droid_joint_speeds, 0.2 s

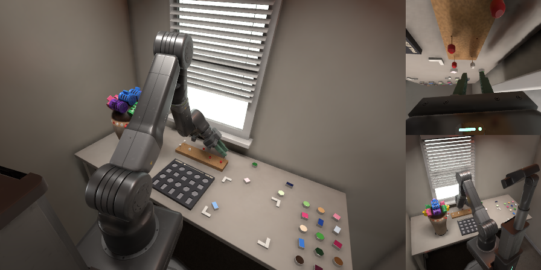R joints 2 57 98 -70 51 -33, 555 -204 77, 0 -73 -68, 100 0 0, 28. Torso joints 433. Base. Camera -204 -259 672, 81 18 -56, 26 -96 6

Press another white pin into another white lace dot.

[0.00, 0.04, -0.01, -0.03, -0.01, 0.04, 0.75, -0.001, 0.000, 0.000, 0.00]
